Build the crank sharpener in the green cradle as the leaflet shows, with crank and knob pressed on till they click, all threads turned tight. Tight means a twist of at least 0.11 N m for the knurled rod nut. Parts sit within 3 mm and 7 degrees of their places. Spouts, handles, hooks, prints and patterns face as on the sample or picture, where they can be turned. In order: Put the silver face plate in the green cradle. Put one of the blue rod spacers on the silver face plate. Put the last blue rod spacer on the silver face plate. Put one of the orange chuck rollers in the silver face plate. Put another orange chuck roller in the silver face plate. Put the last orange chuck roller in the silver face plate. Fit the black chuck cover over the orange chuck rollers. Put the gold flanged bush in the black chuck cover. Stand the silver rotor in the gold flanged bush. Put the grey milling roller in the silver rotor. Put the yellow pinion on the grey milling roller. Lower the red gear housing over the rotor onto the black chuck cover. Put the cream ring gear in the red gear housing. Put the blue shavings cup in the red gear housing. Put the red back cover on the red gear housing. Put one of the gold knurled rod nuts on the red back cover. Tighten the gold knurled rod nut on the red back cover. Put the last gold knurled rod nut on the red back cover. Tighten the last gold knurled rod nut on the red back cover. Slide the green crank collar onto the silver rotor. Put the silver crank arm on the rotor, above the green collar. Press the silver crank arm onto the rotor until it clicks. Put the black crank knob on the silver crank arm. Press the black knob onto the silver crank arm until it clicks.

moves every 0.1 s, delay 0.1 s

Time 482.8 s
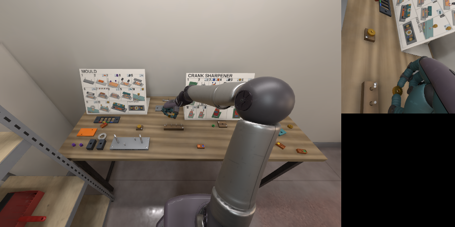C545 R497638382501600500414500551006t518532606i518561608m507544564r490543557l478542552e545541298 E500545

Rt499503498 B506436500
B506432500
B506429500
B506427499
B507426499
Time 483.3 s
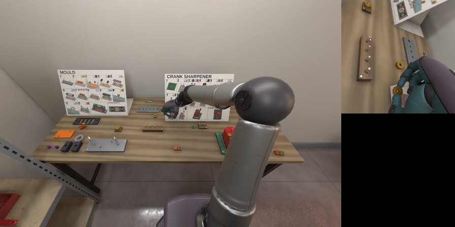C545 R497639382500600500414500551006t517532606i518561608m507544564r490543557l478542552e544541298 E500545

B507428499
B506430500
B505434500
B505438500
B505444499
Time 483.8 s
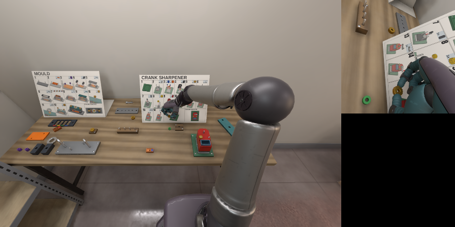C545 R497639382500600500414500551006t517532606i518561608m507544564r490543557l478542552e544541298 E500545

B505451499
B504459500
B503467500
B502476500
B501485499
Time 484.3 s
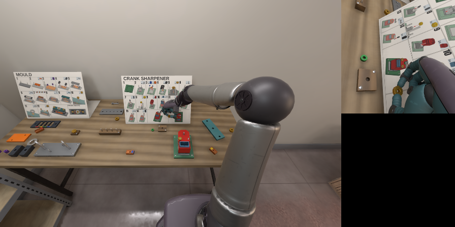C545 R496639382500600500414500551006t517532606i518561608m507544564r490543557l478542552e544541298 E500545

hold
hold
hold
hold
hold
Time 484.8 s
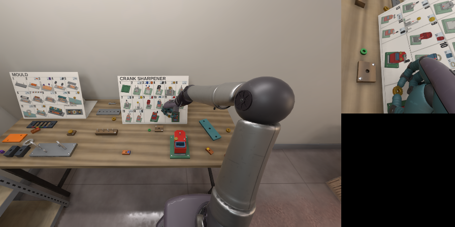C545 R497639382500600500414500551006t517532606i518561608m507544564r490543557l478542552e544541298 E500545

R501488496500496500500
R501476490500491500500
R503465478500485500500
R505461466500481500500
R507463455500478500500
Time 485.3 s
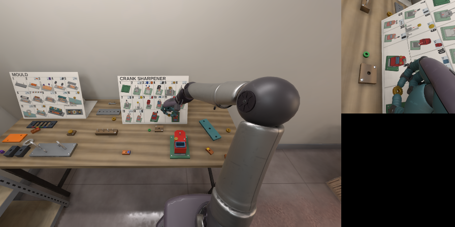C545 R497633379500600500411500545006t517532606i518561608m507544564r490543557l478542552e545539295 E500545

R507468448500476500500
R508474444500475500500
R509478444499475500500
R510483445499475501500t500502499i501495497
R511486447499475501500
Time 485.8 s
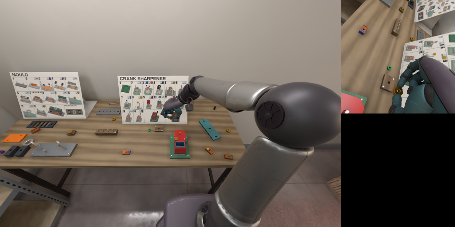C545 R499621361501600501401501515006t517532606i518561608m507544564r490543557l478542552e545534281 E500545

R512489451499475501500
R512491455499475500500
R512494460499474500500
R512496465499474500500
R513498471499474500500
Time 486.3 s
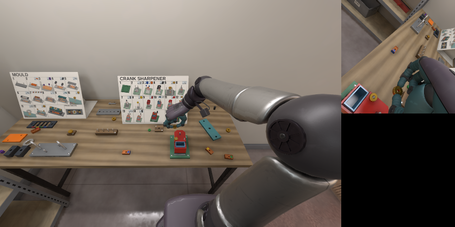C545 R503617342500600501402500482006t517532606i518561608m507544564r490543557l478542552e542531270 E500545

R513499476500475500500
R513501481500475500500
R513503486500475500500
R514504492499475500500
R513506497499475500500
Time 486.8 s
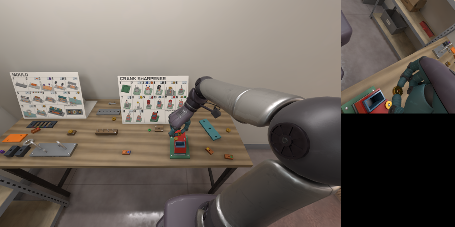C545 R508617333500600501414500450006t517532606i518561608m507544564r490543557l478542552e542531270 E500545

R513508503499475500500
R512510507500475500500
R512513512500475500500
R512515514500476500500
R510519515500476500500
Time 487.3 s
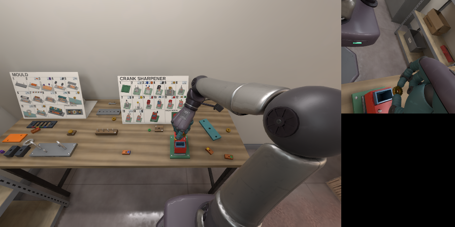C545 R512620334500600500435500424006t517532606i518561608m507544564r490543557l478542552e546534279 E500545

R508521514500478500500
R505522510500483500500
R503520506500488500500
R502514502
hold
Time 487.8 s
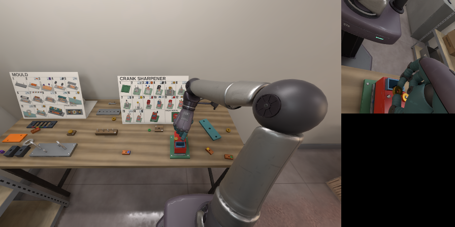C545 R515628339500600499458499409006t517532606i518561608m507544564r490543557l478542552e550538292 E500545

R500503499501499500500
R500500499
hold
hold
hold
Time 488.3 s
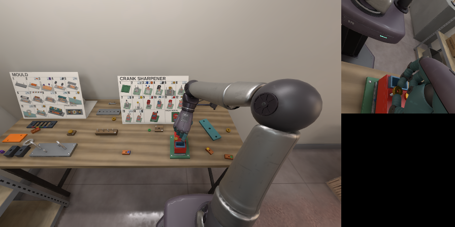C545 R515630339500600500461500408006t517532606i518561608m507544564r490543557l478542552e550539293 E500545

R499501500500500501500
R498502500500500502500
R498504500
R499505500
R500507499
R500507499501500501500
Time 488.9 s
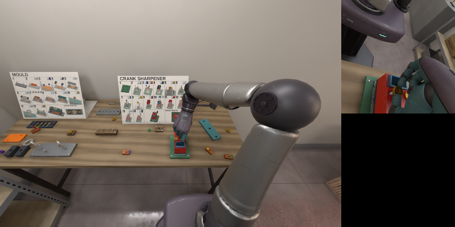C545 R515631339498600500461499408006t517532606i518561608m507544564r490543557l478542552e550539294 E500545

R500507499
R501505499
R501505499500500500500
R501504499
R500505499
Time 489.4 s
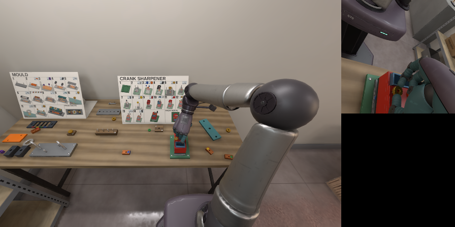C545 R515634339497600501461500408006t517532606i518561608m507544564r490543557l478542552e551540294 E500545

R500504499
R500503499
hold
hold
R501500499
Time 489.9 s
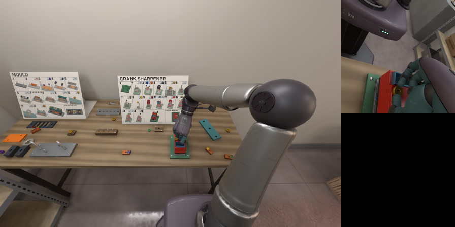C545 R514635339498600500461499408006t517532606i518561608m507544564r490543557l478542552e551540295 E500545

hold
hold
R501500500498499504500
R502501500496500507500
R502501500496507506500t500503498m500501499r500500499
R502500500496517504500l500500499
